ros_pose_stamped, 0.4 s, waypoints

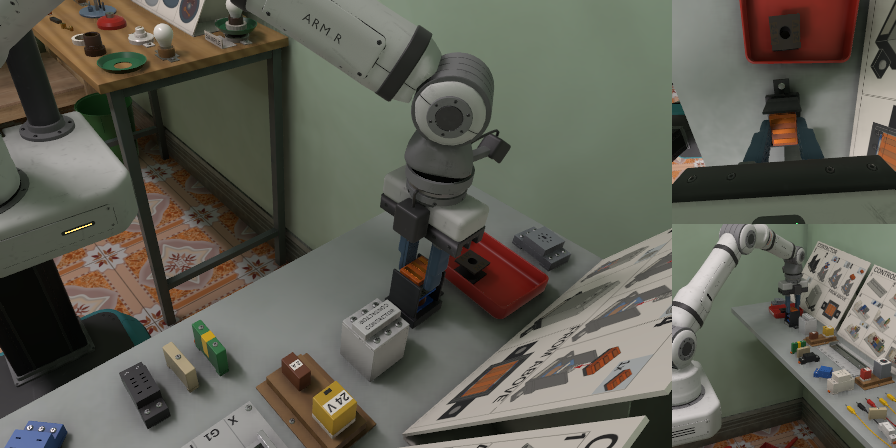R 602 402 67, 0 1 -100, 100 5 0, 29. Camera 880 29 502, -59 50 -63, 62 79 4
pose: {position: {x: 0.6017, y: 0.4018, z: 0.0672}, orientation: {x: -0.688, y: -0.726, z: -0.003, w: 0.004}}
gripper: {position: 0.0294}

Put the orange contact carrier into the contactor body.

pose: {position: {x: 0.6020, y: 0.4020, z: 0.0639}, orientation: {x: -0.691, y: -0.723, z: -0.004, w: 0.004}}
gripper: {position: 0.0434}
